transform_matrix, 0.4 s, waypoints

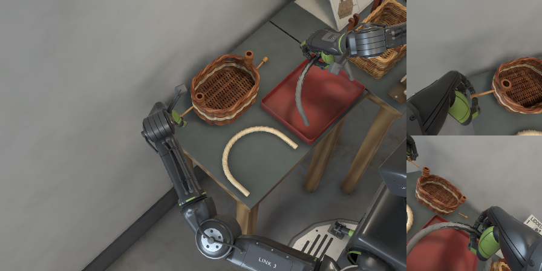R 415 -291 938, 13 -2 -99, 98 -18 13, 3, tips 18 33 106, 18 58 108, 7 45 63, -10 42 56, -22 42 51. L 651 22 853, -29 -45 -84, -96 17 23, 2, tips 18 -34 106, 19 -57 108, 6 -45 62, -10 -42 56, -22 -42 51. Camera 144 538 2088, 30 -36 -88, -82 -57 -5
right matrix: 0.180 0.976 0.126 0.415 0.984 -0.179 -0.020 -0.291 0.003 0.127 -0.992 0.938; gripper: 0.003; thumb: 0.018 0.033 0.106; index: 0.018 0.058 0.108; middle: 0.007 0.045 0.063; ring: -0.010 0.042 0.056; little: -0.022 0.042 0.051
left matrix: -0.041 -0.957 -0.286 0.651 -0.875 0.173 -0.453 0.022 0.483 0.231 -0.844 0.853; gripper: 0.002; thumb: 0.018 -0.034 0.106; index: 0.019 -0.057 0.108; middle: 0.006 -0.045 0.062; ring: -0.010 -0.042 0.056; little: -0.022 -0.042 0.051

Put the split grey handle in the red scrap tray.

right matrix: 0.179 0.981 0.078 0.404 0.984 -0.178 -0.018 -0.303 -0.004 0.080 -0.997 0.918; gripper: 0.000; thumb: 0.018 0.038 0.104; index: 0.019 0.052 0.106; ring: -0.011 0.042 0.056; little: -0.021 0.041 0.051
left matrix: -0.041 -0.957 -0.286 0.651 -0.875 0.173 -0.453 0.022 0.483 0.232 -0.844 0.853; gripper: 0.000; thumb: 0.018 -0.039 0.104; index: 0.019 -0.052 0.106; little: -0.021 -0.042 0.051
